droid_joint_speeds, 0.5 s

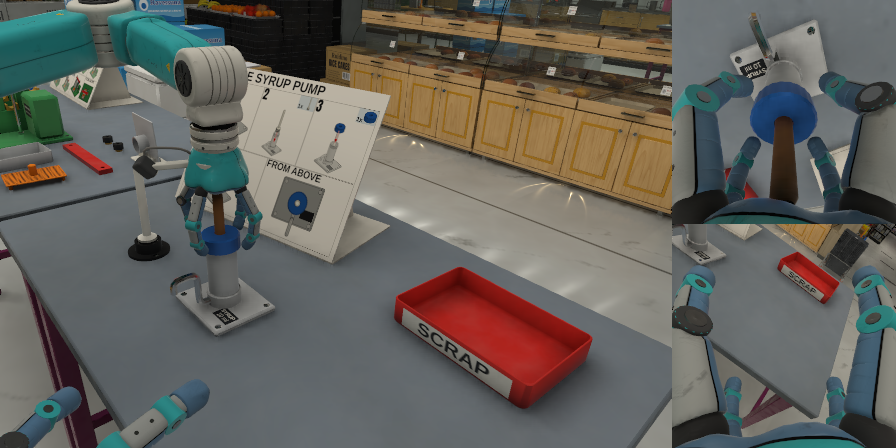R joints 20 50 -20 143 -125 48 -59, 390 -117 184, 53 80 -30, 72 -61 -34, 126, tips 0 -73 123, 72 0 123, 0 72 123, -72 0 123. L joints 73 81 -67 122 -84 85 -152, 389 320 119, -1 0 -100, -87 49 1, 72, tips 0 45 124, 41 0 124, 0 -41 124, -41 0 124. Torso joints 405. Base. Camera 472 -319 453, 11 89 -45, 99 -10 4

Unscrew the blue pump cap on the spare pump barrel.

[0.00, 0.00, 0.00, 0.00, 0.00, 0.00, 0.00, 0.00, 0.000, 0.000, 0.000, 0.000, 0.000, 0.000, 0.000, 0.000, 0.000, 0.000, 0.000, 0.000, -0.01, -0.01, -0.01, 0.00, -0.02, -0.01, 0.00, 0.66, 0.000, -0.025, -0.005, -0.034, 0.000, -0.008, 0.000, 0.032, -0.007, 0.033, 0.000, -0.007, 0.000, 0.000, 0.000, 0.000]
